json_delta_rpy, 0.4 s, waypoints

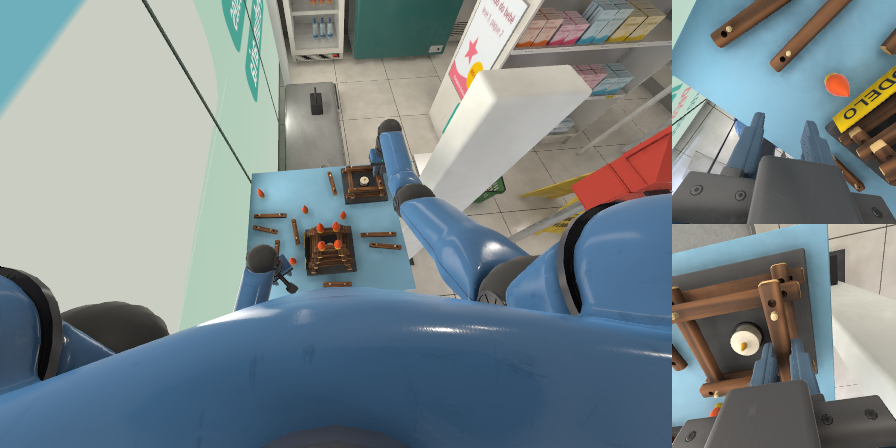R 661 -249 86, 0 0 -100, -1 -100 0, 17. L 265 161 84, 0 0 -100, 50 -86 0, 42. Base. Camera 90 -7 860, 41 -5 -91, -11 -99 0

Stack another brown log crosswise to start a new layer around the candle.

{"right": {"position": {"x": 0.5, "y": 0.3, "z": -10.2}, "rotation": {"roll": -0.1, "pitch": -0.1, "yaw": 0.0}, "grip": 0.00}, "left": {"position": {"x": -0.2, "y": 0.3, "z": 0.0}}}
